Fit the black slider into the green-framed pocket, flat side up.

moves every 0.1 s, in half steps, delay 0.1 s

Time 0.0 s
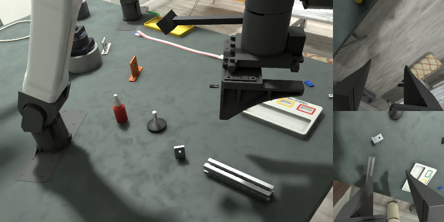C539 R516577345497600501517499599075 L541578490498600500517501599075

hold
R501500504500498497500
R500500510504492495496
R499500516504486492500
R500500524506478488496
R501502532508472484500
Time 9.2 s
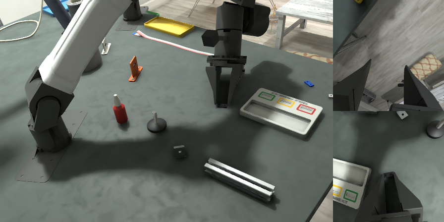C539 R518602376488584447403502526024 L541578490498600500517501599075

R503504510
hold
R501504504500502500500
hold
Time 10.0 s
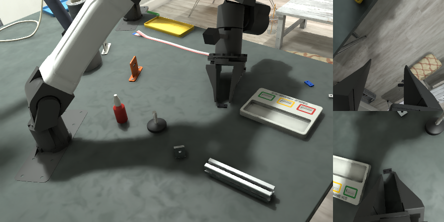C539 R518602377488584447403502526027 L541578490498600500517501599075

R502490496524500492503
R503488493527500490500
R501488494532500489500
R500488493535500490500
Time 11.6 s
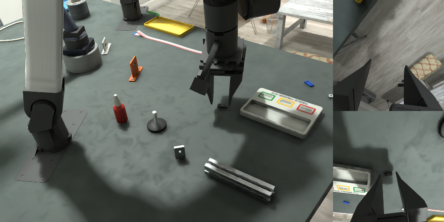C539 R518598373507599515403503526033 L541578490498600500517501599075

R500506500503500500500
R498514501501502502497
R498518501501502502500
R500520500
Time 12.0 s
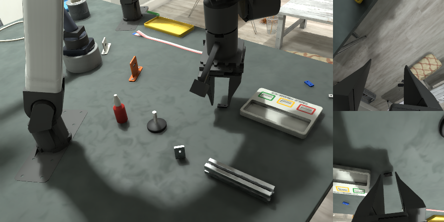C539 R518599373506599515404502527030 L541578490498600500517501599075

R500520503
R500520500
R499516498
R499512498
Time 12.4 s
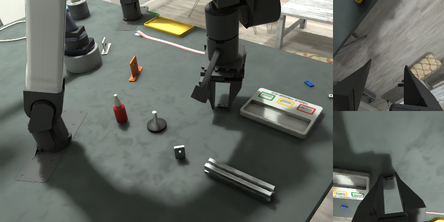C539 R518602373506599515404502527030 L541578490498600500517501599075

R498512501501500502483
hold
hold
hold
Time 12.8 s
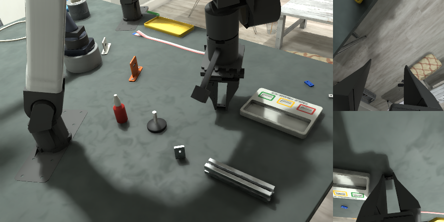C539 R518602373506599515404502527019 L541578490498600500517501599075

hold
R500512500501500502492
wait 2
R500498500500500500500
R503484500498502501500
R512474499497508500500
R524470502496512498500
R535468504494520499500
R542468504491526501500
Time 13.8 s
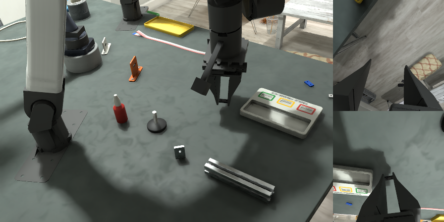C539 R520598373507599513405503531019 L541578490498600500517501599075

R551474503488532501500
R551486503487534499500
R551498503487534499500
R548508505490532500500
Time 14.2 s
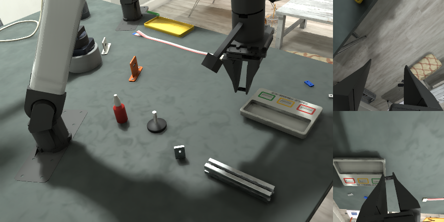C539 R528593374509599506412505547019 L541578490498600500517501599075

R541514502491526501500
R531518502493520500500
R521514502494512499500
R513510501
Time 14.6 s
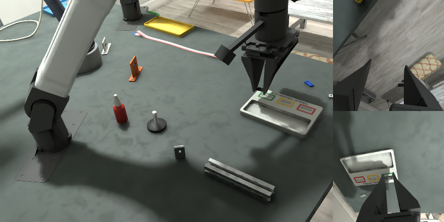C539 R538595374510599498423509563019 L541578490498600500517501599075

R506506501
hold
hold
R500504497
R499508496
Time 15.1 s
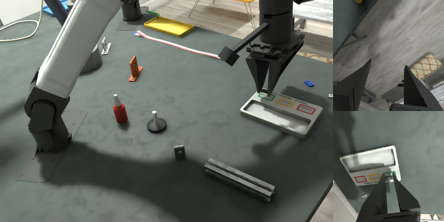C539 R540596375511599497425511566019 L541578490498600500517501599075

R499512498
R499516498498502501500
R500518497
R502516499
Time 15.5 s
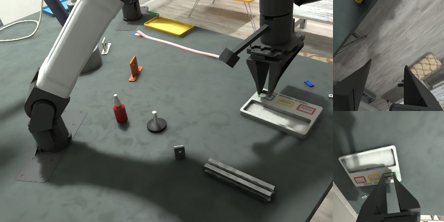C539 R540597374511599497426511566019 L541578490498600500517501599075

R505514504
R505510506498500501500
hold
R502504506498500501500
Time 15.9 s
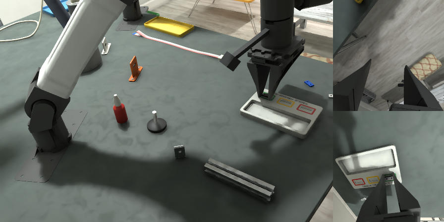C539 R541599375511599496426510566019 L541578490498600500517501599075

R499504506
R499504508
R499502506500500500500
R501498504500500497500
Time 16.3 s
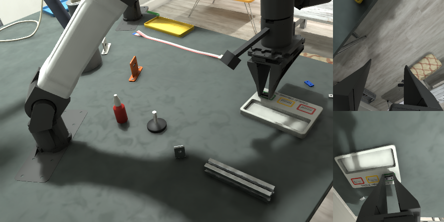C539 R541599376511599496426510566019 L541578490498600500517501599075

R498498504
R498498504
hold
hold
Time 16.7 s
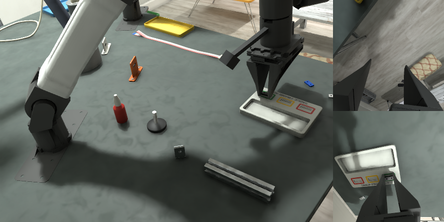C539 R541599376511599496426511566019 L541578490498600500517501599075

R498496504500500500510
R498496504500500500507
hold
hold
R498494504
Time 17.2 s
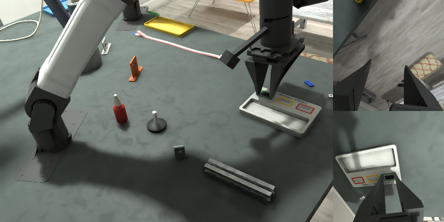C539 R541599376511599496426511566026 L541578490498600500517501599075

R500488503
R500478500502500499508
R502468496505500496500
R498458494509500499513
R496446491512500499500
